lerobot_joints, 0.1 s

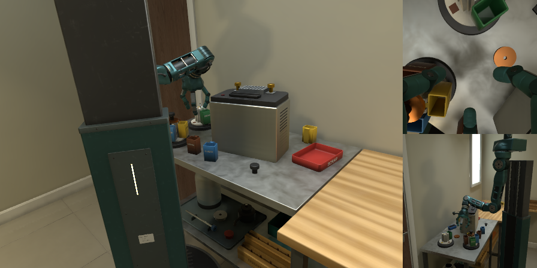R joints 64 1 102 46 -109 77, 297 -232 140, 16 -5 -99, -65 -76 -7, 69, tips 0 -43 153, 37 21 152, -37 21 152. Torso joints 842. Base. Camera -878 -137 470, 93 -9 -36, -12 -99 -9
{"j1.pos": 63.8, "j2.pos": 1.4, "j3.pos": 101.9, "j4.pos": 46.2, "j5.pos": -109.1, "j6.pos": 77.4, "grip.pos": 47, "thumb_x.pos": 0.0, "thumb_y.pos": -43.2, "thumb_z.pos": 152.6, "index_x.pos": 36.7, "index_y.pos": 21.2, "index_z.pos": 152.4, "middle_x.pos": -37.1, "middle_y.pos": 21.4, "middle_z.pos": 152.3, "t1.pos": 842.1, "forward.pos": 0.0, "left.pos": 0.0, "turn_left.pos": 0.0}

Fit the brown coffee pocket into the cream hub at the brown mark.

{"j1.pos": 68.1, "j2.pos": -3.5, "j3.pos": 107.8, "j4.pos": 46.6, "j5.pos": -108.3, "j6.pos": 90.5, "grip.pos": 47, "thumb_x.pos": 0.0, "thumb_y.pos": -43.3, "thumb_z.pos": 152.6, "index_x.pos": 36.8, "index_y.pos": 21.4, "index_z.pos": 152.4, "middle_x.pos": -37.1, "middle_y.pos": 22.0, "middle_z.pos": 152.3, "t1.pos": 842.1, "forward.pos": -0.2, "left.pos": 0.0, "turn_left.pos": 0.0}
